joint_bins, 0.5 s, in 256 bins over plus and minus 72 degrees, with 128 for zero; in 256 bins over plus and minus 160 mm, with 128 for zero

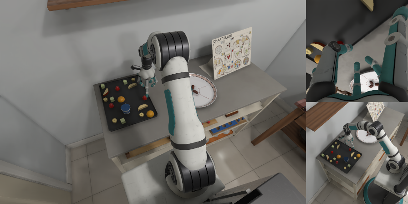R joints 11 43 85 0 52 87, 664 -116 930, 0 0 -100, -13 -99 0, 46, tips 0 -31 147, 108 -35 133, 18 25 147, -18 25 147, -113 -37 129. Torso joints 700. Base. Camera 11 154 1639, 55 -26 -79, -43 -90 0

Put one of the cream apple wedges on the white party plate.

110 138 111 128 136 198 74 128 128 128 129 128 127 128 128 128 128 128 128 128 128 128 128 128 128 128
